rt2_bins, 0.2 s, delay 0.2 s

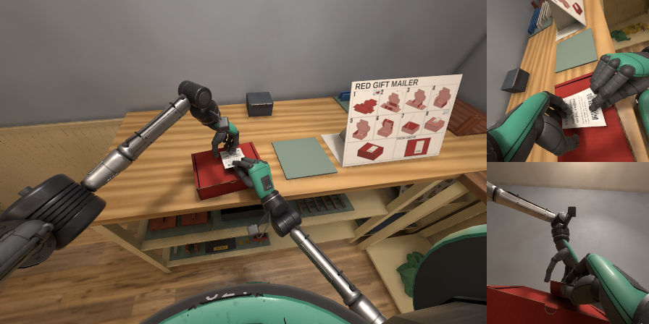R 452 -45 103, 78 55 -30, 39 -6 92, 0, tips 15 42 124, 16 53 126, 6 44 65, -10 42 58, -22 41 52. L 513 -11 105, -12 23 -97, -48 84 26, 40, tips 15 -19 124, 21 -74 126, 4 -75 126, -13 -75 122, -28 -77 109. Base. Head -9 47. Camera 92 -12 530, 65 -10 -75, -15 -99 0

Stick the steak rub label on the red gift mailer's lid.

0 128 128 128 128 128 128 255 128 128 128 128 128 128 128 128 128 128 128 128 128 128 128 128 127 126 128 128 128 148 128 128 128 128 128 128 128 128 128 128 128 128 128 128 128 128 128 128 128 128
